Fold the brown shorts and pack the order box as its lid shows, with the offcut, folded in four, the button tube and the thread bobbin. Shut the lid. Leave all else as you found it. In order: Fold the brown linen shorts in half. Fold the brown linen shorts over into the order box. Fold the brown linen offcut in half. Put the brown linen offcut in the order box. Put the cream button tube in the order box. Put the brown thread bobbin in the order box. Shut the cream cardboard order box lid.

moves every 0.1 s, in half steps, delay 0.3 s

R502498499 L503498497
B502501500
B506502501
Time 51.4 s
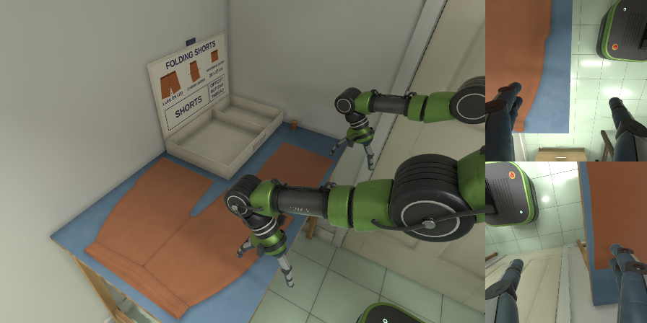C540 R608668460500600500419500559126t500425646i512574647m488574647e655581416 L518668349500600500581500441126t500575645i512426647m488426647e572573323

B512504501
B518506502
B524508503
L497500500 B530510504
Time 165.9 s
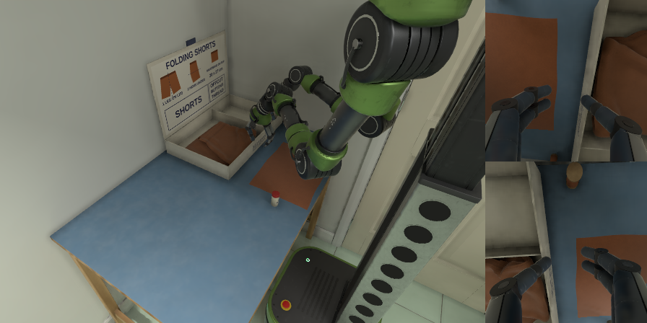C540 R548670530503600498588497452045t500469645i512531646m488531647e620625457 L523671489503600498415504552045t500531646i512470647m488470647e554620395

R544512425 L544510428
R549518422498496501500 L547518423
R551524420498496501500 L551526420
R553530424501496502500 L551532420501500502500
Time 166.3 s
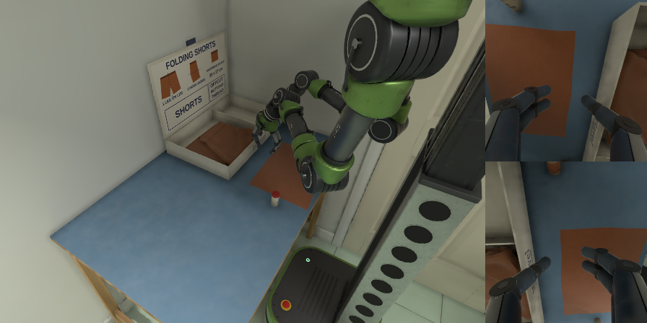C540 R554672519504600498589495455045t500468645i512531647m488531647e628624449 L529672478504600498415505552045t500531646i512470647m488470647e557623384

R549536429501496502500 L548536427
R543538444 L541538438
R535538457 L533538453
R526536471501500502500 L525536467501500502500
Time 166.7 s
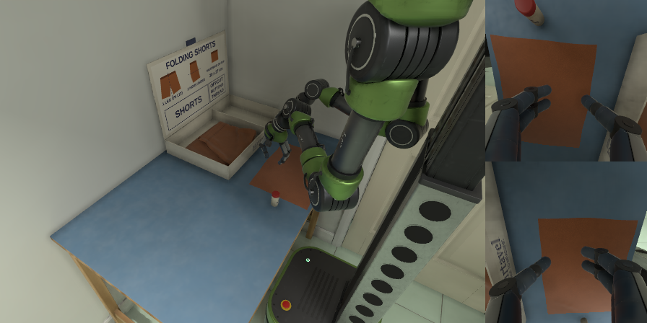C540 R563676506504600498590496457045t500468645i512531647m488531647e640620438 L537676465504600498415504552045t500531646i512470647m488470647e560625370

R520536480 L519536476
R515536487502500503500 L515536484
R513534488 L515536487501500502500
R512534489 L512534489
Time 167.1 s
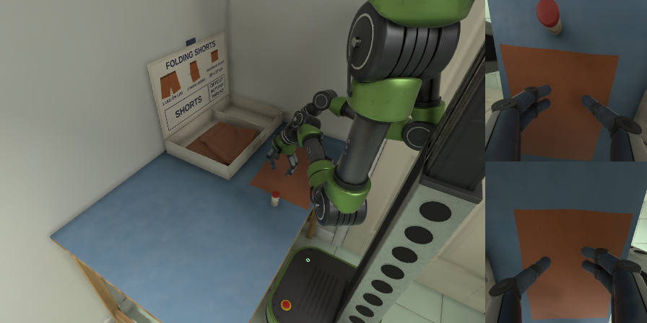C540 R568682499503600498591496458045t500468645i512531647m488531647e646617434 L543682458503600499415503552045t500531646i512470647m488470647e561625363

R510532493501500502500 L510532490502500503500
R506530495502500503500 L507530492
R505528496 L505528494
R505526496 L504526495501500502500
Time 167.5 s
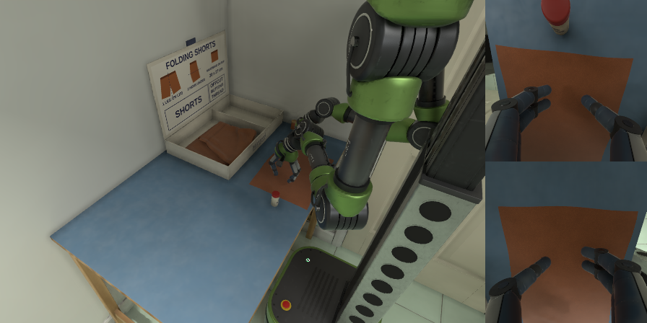C540 R570688497502600499591498458045t500468645i512531647m488531647e647617432 L545688455502600499415502552045t500531646i512470647m488470647e561625361

R502524496500500503500 L503524498
R500518497 L502518499
R502514499 L502514499501500502500
R500510500 L500510500
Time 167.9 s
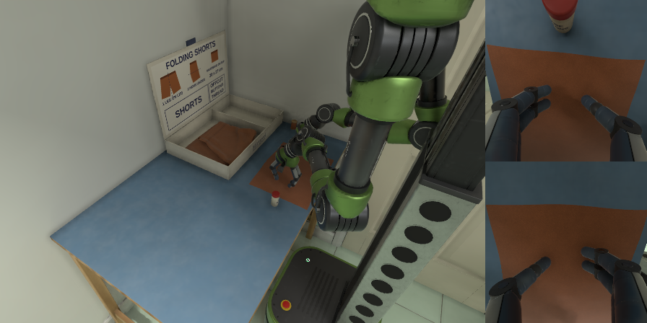C540 R571693496501600500591499458045t500468645i512531647m488531647e647616432 L546693455501600500415501553045t500531646i512470647m488470647e560625360

R502512499 L500512497
R500510500 L499512498
R502510499 L500510500
hold
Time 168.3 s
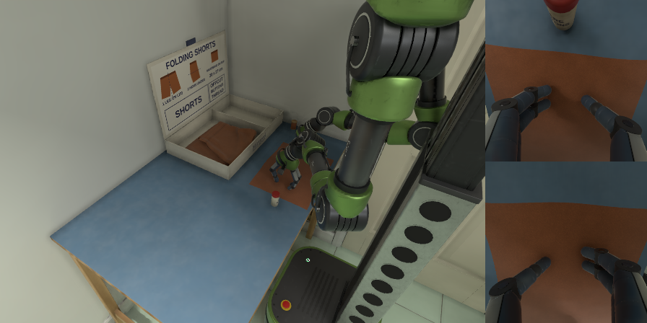C540 R571696496500600500591500458045t500468645i512531647m488531647e647617432 L546695455500600500415500552045t500531646i512470647m488470647e560625360

hold
hold
R500504500499500498500t500505500i500496500m500495500 L500504500499500498500t500494499i500505500m500505500
R500504500499500496500 L500504500498500497500t500494500
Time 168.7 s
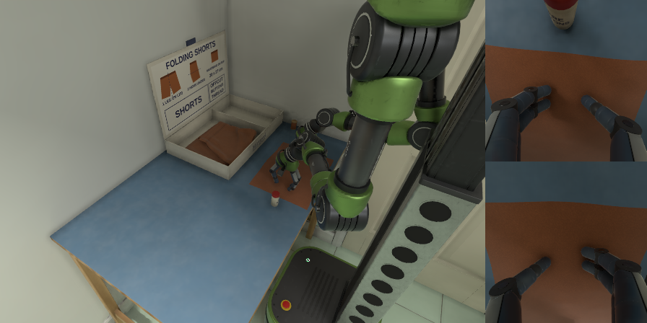C540 R571696496500600500591500458045t500468645i512531646m488531646e646617432 L546696455500600500415500553045t500532646i512470646m488469646e560625361

Ri500496500
Rt500504500i500496500m500495500 Lt500495500i500505500m500504500
Rt500504500i500496500m500496500 Lt500495500i500504500m500504500
R503504498t500504500i500496500m500496500 L502504496499500498500t500495500i500504500m500504500
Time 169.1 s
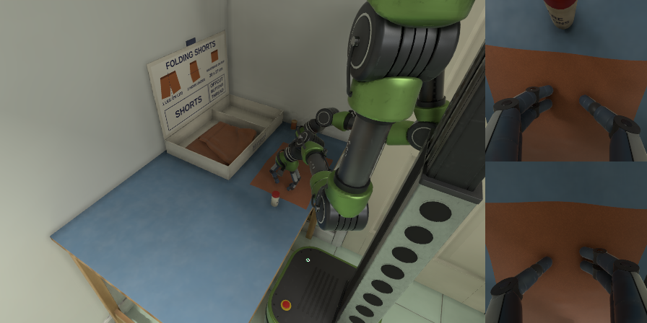C540 R571696496501600500591499458038t500471645i512527646m488527646e646617432 L546696455501600500415501553037t500528645i512474646m488473646e560625361

Rt500504500i500496500m500496500 Lt500495500i500504500m500504500
Rt500504500i500496500m500496500 Lt500495500i500504500m500504500
Rt500504500i500496500m500496500 Lt500495500i500504500m500504500
Rt500504500i500496500m500496500 Lt500495500i500504500m500504500
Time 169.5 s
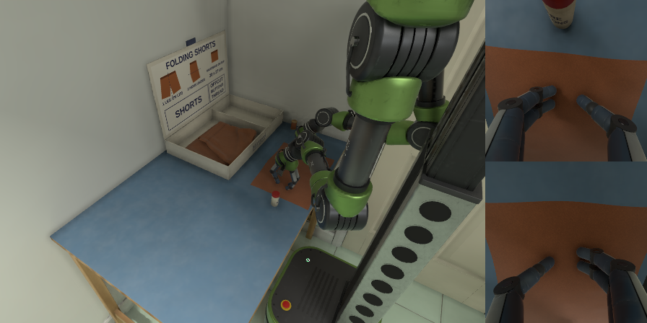C540 R571696497501600500591499458031t500475645i512523646m488522646e646617433 L546696455501600500415501553029t500524645i512478646m488478646e560625361

Ri500496500m500496500 Lt500495500i500504500m500504500
Rt500503500i500496500m500496500 Lt500495500i500504500m500504500
Rt500503500i500496500m500496500 Lt500495500i500504500m500504500
Ri500496500m500496500 Lt500495500i500504500m500504500
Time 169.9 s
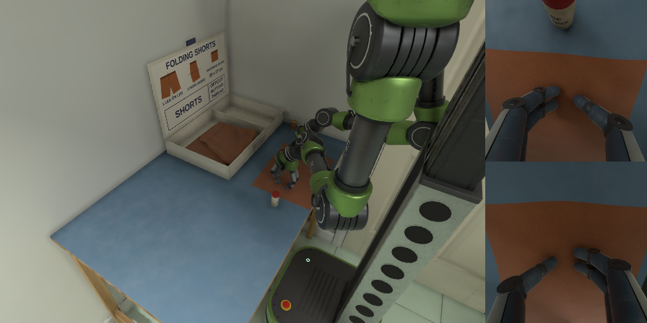C540 R571697496501600500591499458022t500479645i512518646m488518646e646617433 L546696455501600499415501553019t500519645i512483646m488482646e560625361

Rt500503501i500496500m500496500 Lt500496500i500504500m500504500
Rt500503501i500496500m500496500 Lt500496500i500504500m500504500
Ri500496500m500496500 Lt500496500i500504500m500504500
Rt500504500i500496500m500496500 Lt500496500i500504500m500504500
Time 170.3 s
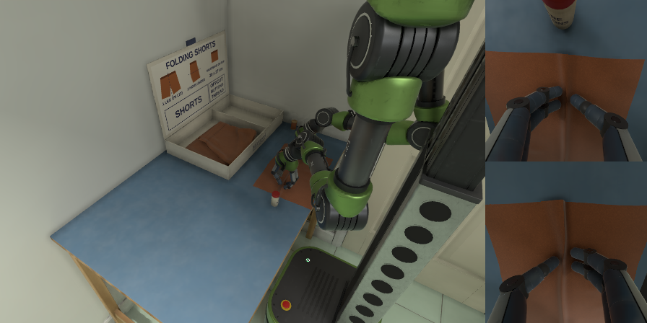C540 R571697496501600499591499458015t500482645i512514646m488514646e646617433 L546696455501600499415501553010t500514645i512487646m488486646e560625361

Rt500504500i500496500m500496500 Lt500496500i500504500m500504500
Rt500504500i500496500m500496500 Lt500496500i500504500m500504500
Rt500504500i500496500m500495500 Lt500496500i500505500m500504500
Ri500496500m500495500 Lt500496500i500505500m500505500
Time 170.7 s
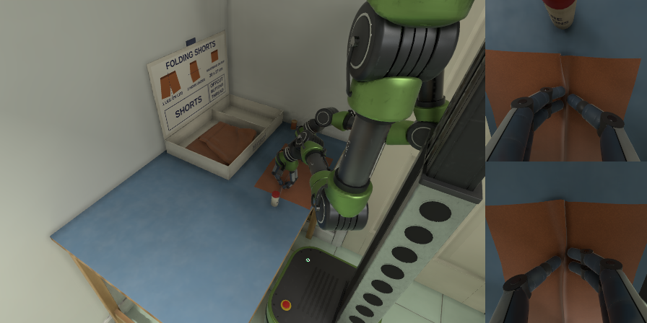C540 R571696496501600499591499458007t500486645i512510646m488509646e646617433 L546696455501600499415501553002t500510645i512491646m488491646e561625361

Rt500504500i500496500m500495500 Lt500495500i500506500m500505500
Rt500503501i500496500m500495500 Lt500500499i500506500m500506500
Rt500504500i500495500 Lt500498499i500502499m500502499
Rt500501500i500499500m500499500 Lt500486494i500511495m500510495
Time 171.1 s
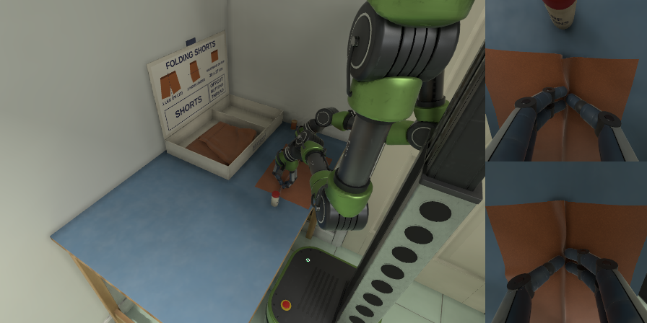C540 R571696496501600499591498458000t500489645i512505646m488504646e646617433 L546696455501600499415501553000t500508646i512494647m488494647e560625361

Rt500513494i500490495m500489495 Lt500475486i500518490m500517490
Rt500523487i500482490m500481490 Lt500469480i500523486m500524486
Rt500530481i500476486m500475485 Lt500471481
Rt500528482i500477487m500477486 Lm500523487
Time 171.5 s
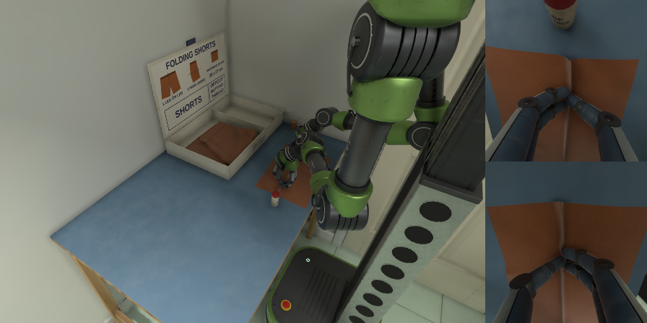C540 R571696496501600499591499458000t500490646i512504647m488503647e646617433 L546696455501600499415502553000t500507645i512497647m488496647e560625361

hold
Rt500527483
hold
hold
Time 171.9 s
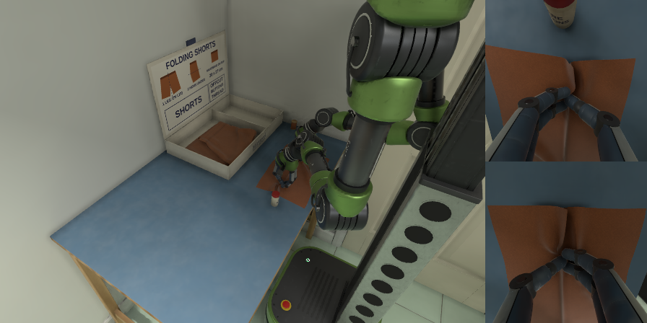C540 R571697496501600499591498458000t500492644i512502646m488501646e646617433 L546696455502600499415502553000t500506645i512497646m488496646e560625361

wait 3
R501498502 L500500497
R501494502 L500496497
R501488502 L500490497
R500484500500500500500 L500484497
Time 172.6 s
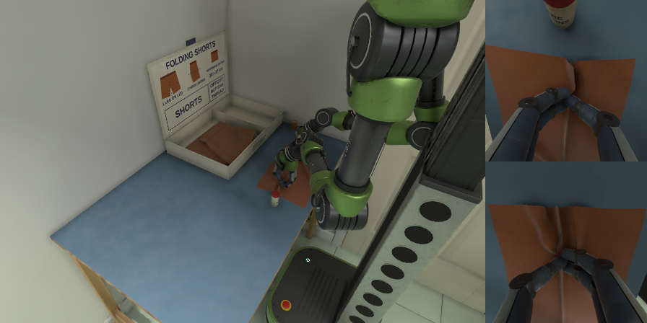C540 R571697496502600499591498458000t500492644i512502646m488501646e646617433 L546696455502600499415502553000t500506645i512497646m488496646e560625361

R502482499 L500482497
R502482499 L499482496
R502482499 L499484498
R500484500 L499486498
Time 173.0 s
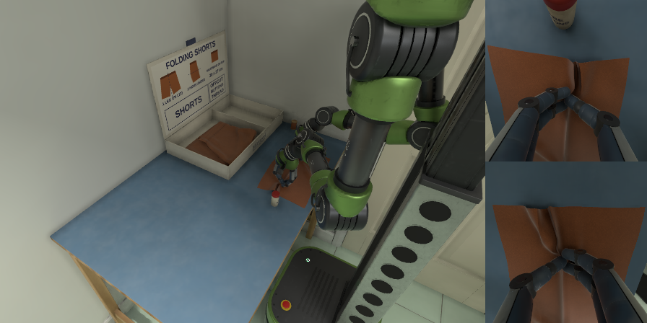C540 R571695496502600499591498458000t500492644i512502646m488501646e647617432 L546694455502600499415502553000t500506645i512498646m488496646e560625361

hold
hold
L500498497
hold
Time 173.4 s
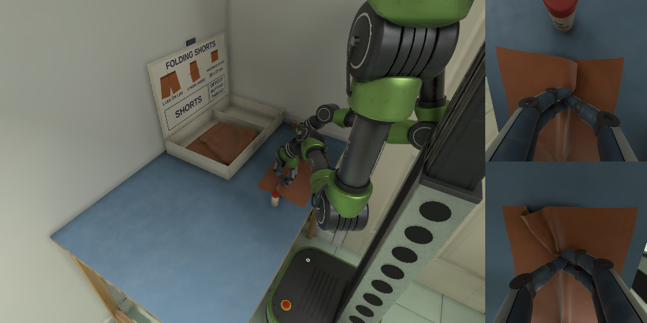C540 R571692496502600499591498458000t500492644i512502646m488501646e647616432 L546692455502600499415502553000t500506645i512498646m488496646e560625361

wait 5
R501496502 L499498498
R503486500498500497500 L499486498498500497500
R504472499497500492500 L499474498495500494500
R504460499494500489500 L500462497494500489500
R504454499493500488500 L502454496492500486500
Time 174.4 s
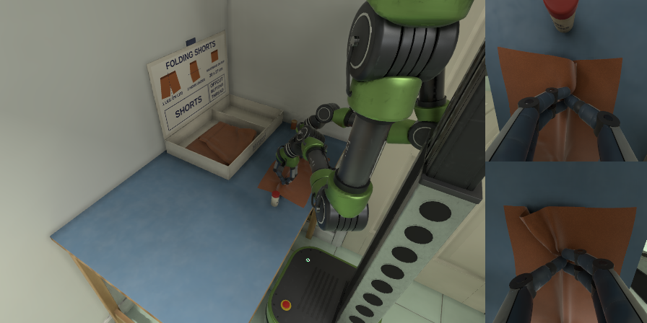C540 R571692496502600499591498458000t500492644i512502646m488501646e647617432 L546692455502600499415502553000t500506645i512498646m488496646e561625361

R504448499491500484500 L505450496491500484500
R508446497490500483500 L506446495488500484500
R509444496490500483500 L508444494488500484500
R511444494490500483500 L510444493490500483500
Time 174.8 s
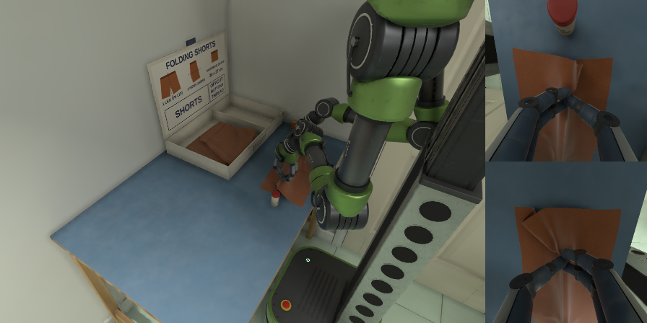C540 R571686496507600495591491458000t500492644i512502646m488501646e646617434 L546686454508600496415509552000t500506645i512498646m488496646e561625362

R512444493489500481500 L511444492489500481500
R516444491490500480500 L514446489489500481500
R519444489489500478500 L518446487489500481500
R524446485489500478500 L523448483489500481500
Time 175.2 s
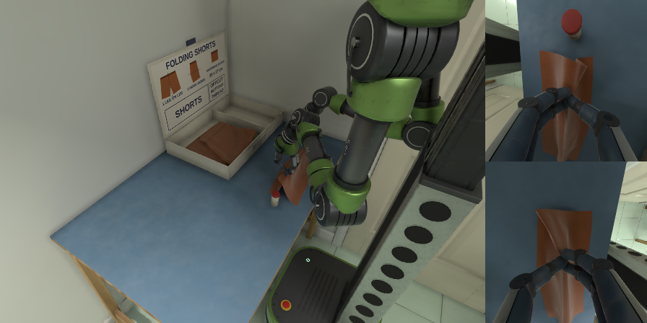C540 R573677495516598489589481459000t500492644i512502646m488501646e643619437 L548677454517598490416520551000t500506645i512498646m488496646e560625365

R528450484487500479500 L527450483489500481500
R531454482489500481500 L530456480489500481500
R531462482490500483500 L529464481488500484500
R530470483492500486500 L527472480489500486500
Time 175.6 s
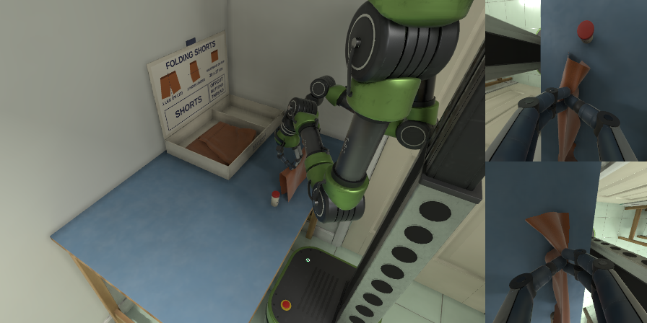C540 R576668493527595483586468461000t500492644i512502646m488501646e641620440 L551668452528595484419532550000t500506645i512498646m488496646e560625368

R527478485493500488500 L524480482492500489500i500521488
R525484487494500489500 L523486483494500489500
R524488485494500489500 L522490486496500491500
R522490486496500491500 L521492485494500492500
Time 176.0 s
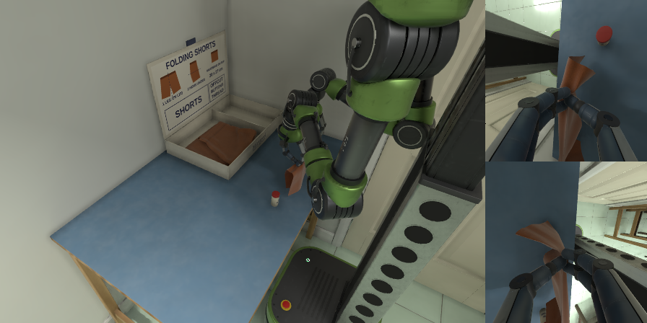C540 R581662490535591478583459463000t500492644i512502646m488500646e640621440 L556662449536591478423542547000t500506645i512498646m488496646e560625369

R521492487497500492500 L519492486495500494500
R519494489498500494500 L516494488496500495500
R516496491496500495500 L514496489498500497500
R514496492 L513500491498500497500
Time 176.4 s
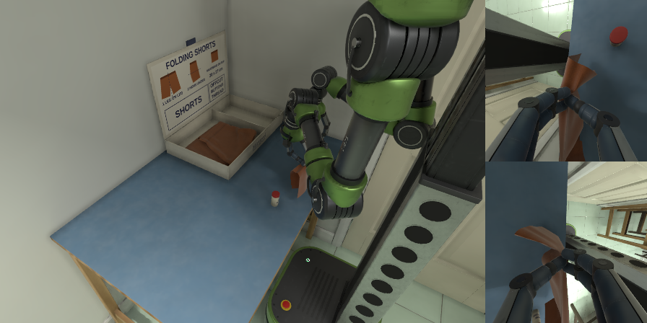C540 R585660488540588475581453465000t500492644i512502646m488500646e640620440 L559660446540588475425547546000t500506645i512498646m488496646e560625369

L510500493
hold
hold
hold
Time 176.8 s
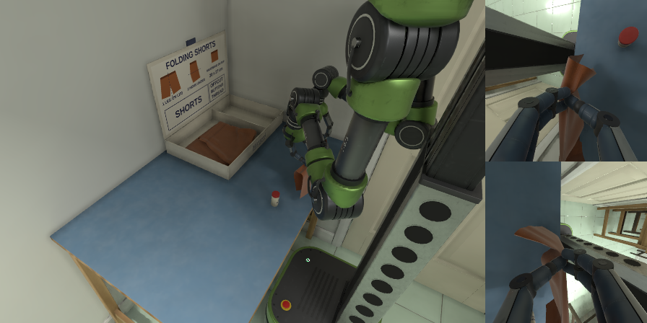C540 R587660486542587474580451466000t500492644i512502646m488500646e641620439 L562659445542587474426550545000t500506645i512498646m488496646e560625369

hold
hold
hold
hold
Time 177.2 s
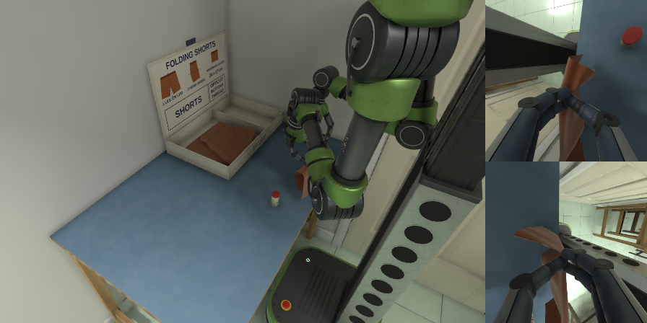C540 R587660486542587473580451466000t500492644i512502646m488500646e641620439 L562659445543587474426550545000t500506645i512498646m488496646e560625369

R495502504 L494504502
R489504508 L486506505
R479508513 L478510511501500502500
R476510515 L473512515
R471514519503500500500 L470516517
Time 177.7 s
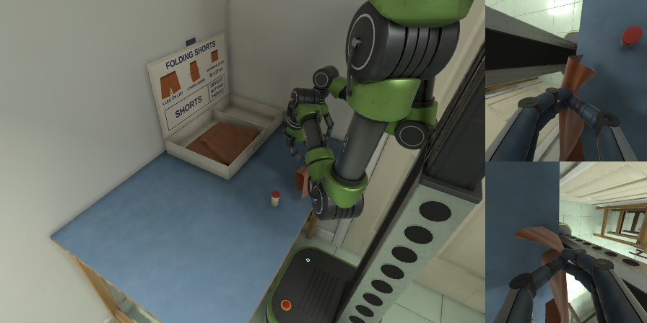C540 R586660487542587473580451466000t500492644i512502646m488500646e640620440 L561660445543586474426550545000t500506645i512498646m488496646e560625369

R470516520 L466518518501500502500
R465518520502500503500 L464520519
R464522522 L463524520502500503500
R461526524502500503500 L459528522
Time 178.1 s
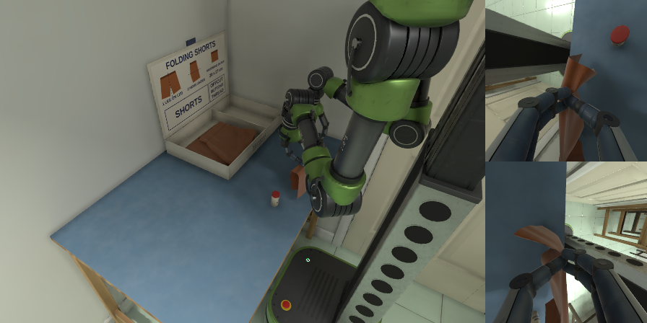C540 R582662489542587474580451465000t500492644i512502646m488500646e637622443 L557662448542587474426550546000t500506645i512498646m488496646e559625372

R459530525 L458532524502500506500
R457532526502500503500 L453534524502500506500
R456536528504500505500 L455538526
R456540528504500505500 L452542526504500505500
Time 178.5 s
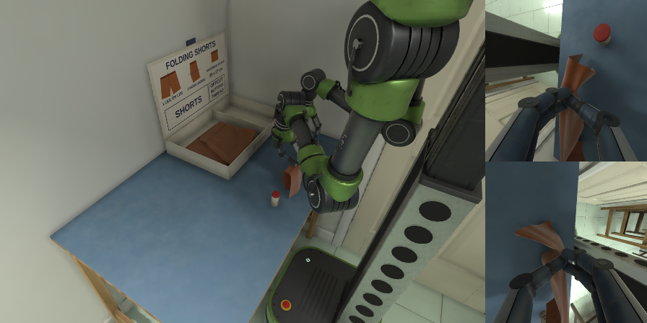C540 R575667493541588474581452465000t500492644i512502646m488500646e632623447 L550666452541587475426549546000t500506645i512498646m488496646e558624375

R453542527505500506500 L452544526505500506500
R453544527505500506500 L452546526506500508500
R453546527505500506500 L453548527
R454548529505500506500 L455550526505500506500
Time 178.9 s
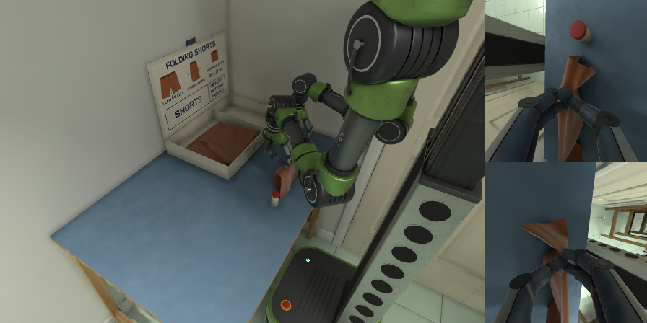C540 R568673498539589476582454465000t500492644i512502646m488500646e627624452 L542673457539589476425546547000t500506645i512498646m488496646e557624379

R456546528505500506500 L455548526503500508500
R457544526505500506500 L455546523503500508500
R461540524505500506500 L457542522505500506500
R462536523 L460538520505500506500
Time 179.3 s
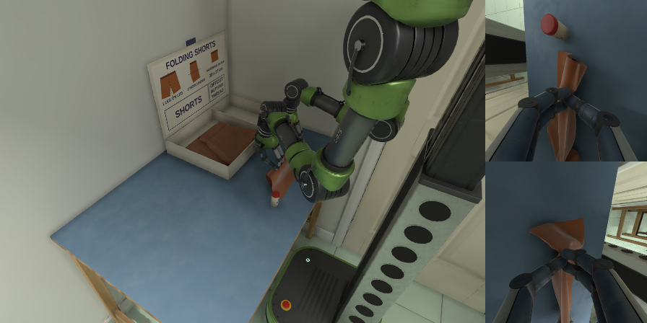C540 R560681503536590477583458464000t500492644i512502646m488500646e622625456 L535681462537590477423543548000t500506645i512498646m488496646e554623384

R465534520504500505500 L464536519
R467530519 L466532518504500505500
R471528519502500503500 L469530515
R475524516502500503500 L473526515502498503500
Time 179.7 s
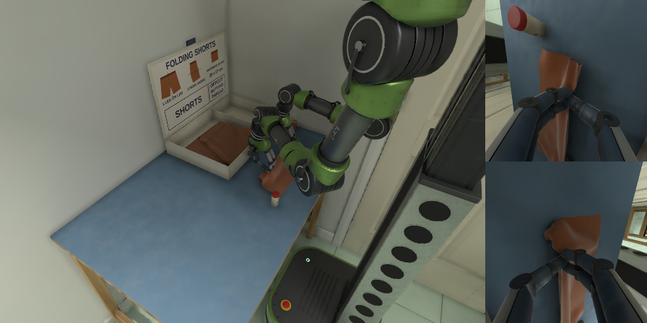C540 R553688507534592479584460463000t500492644i512502646m488500646e618625459 L528688466534592479422540549000t500506645i512498646m488496646e552622388

R479520513 L478522511
R486512508 L485514506
L491506502502500503500
L497502500
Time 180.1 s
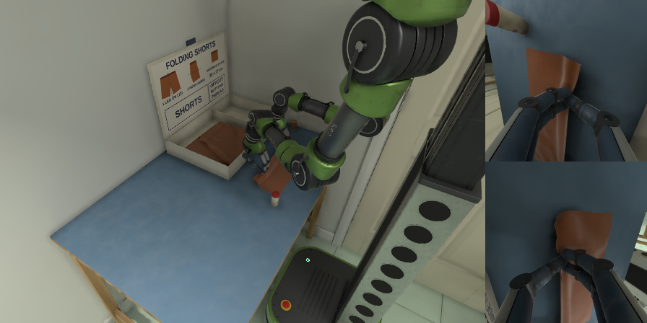C540 R549692510533592480585462463000t500492644i512502646m488500646e614625462 L523692469533592480421539548000t500506645i512498646m488496646e550620392

hold
hold
hold
hold
